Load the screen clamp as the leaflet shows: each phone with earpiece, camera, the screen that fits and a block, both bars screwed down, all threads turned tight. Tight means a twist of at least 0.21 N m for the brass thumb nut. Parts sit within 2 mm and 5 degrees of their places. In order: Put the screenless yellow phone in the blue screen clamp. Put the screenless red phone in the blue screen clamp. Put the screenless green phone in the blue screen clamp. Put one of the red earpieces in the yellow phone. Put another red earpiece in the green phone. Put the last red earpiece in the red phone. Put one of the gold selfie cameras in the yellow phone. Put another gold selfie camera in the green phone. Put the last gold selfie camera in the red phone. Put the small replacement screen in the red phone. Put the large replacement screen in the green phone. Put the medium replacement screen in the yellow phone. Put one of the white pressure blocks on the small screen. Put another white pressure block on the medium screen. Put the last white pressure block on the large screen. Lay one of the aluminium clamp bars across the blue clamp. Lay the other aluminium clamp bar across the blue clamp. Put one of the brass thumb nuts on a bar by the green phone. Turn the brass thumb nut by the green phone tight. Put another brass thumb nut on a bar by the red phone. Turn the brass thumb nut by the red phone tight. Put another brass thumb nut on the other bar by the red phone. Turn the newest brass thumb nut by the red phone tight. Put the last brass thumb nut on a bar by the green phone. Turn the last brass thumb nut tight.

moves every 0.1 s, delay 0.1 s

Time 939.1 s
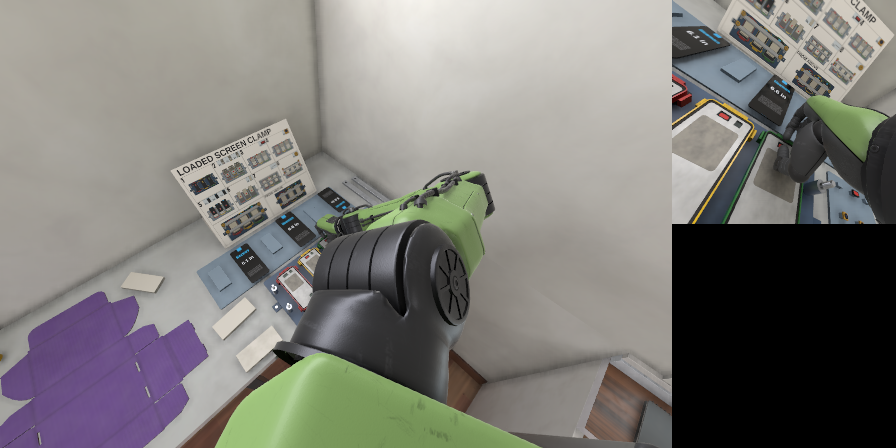C553 R491681371495600505432493573003t518533606i519560608m507544569r490540562e559584330 E432553

Rr500500502
Rm500500501
R500497500m500500501r500500501
R500491500e500491501
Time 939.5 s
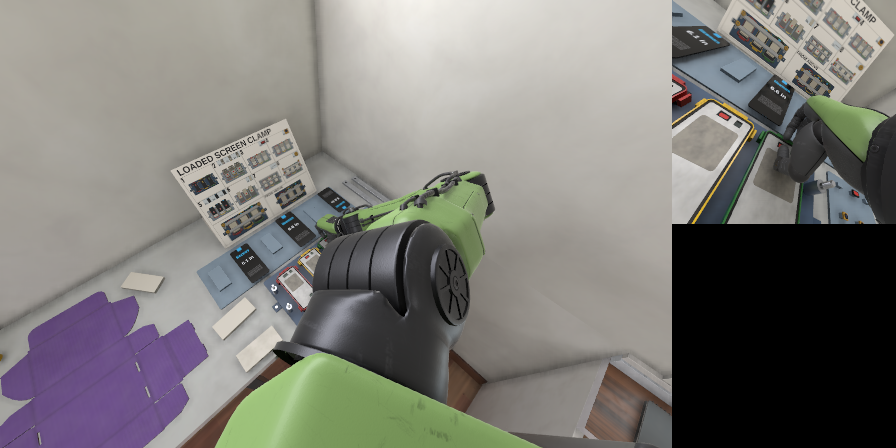C553 R491681371495600505432493573003t518534606i518560608m507544573r490540565e559584330 E432553

R500483499e500483500
R500477499e500477500
R500476499e500477500
R500481500e500481499
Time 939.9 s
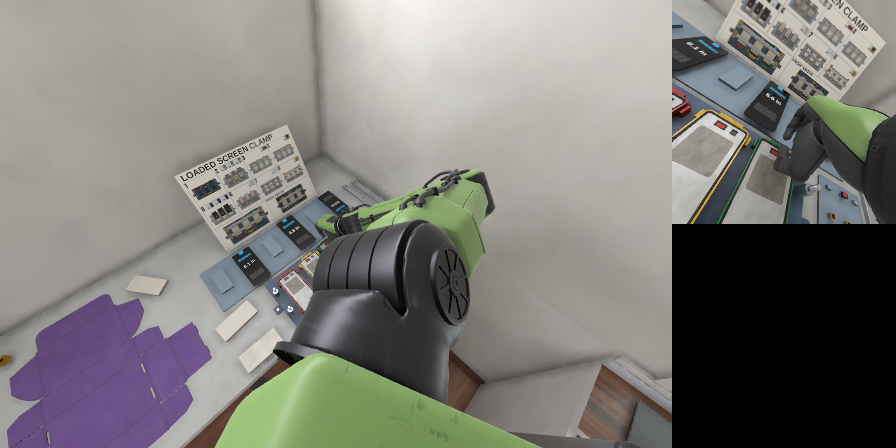C553 R491681372495600505432493573003t518534606i518560608m507544574r490540566e559585330 E432553

R501490500e500490499
hold
hold
hold
hold
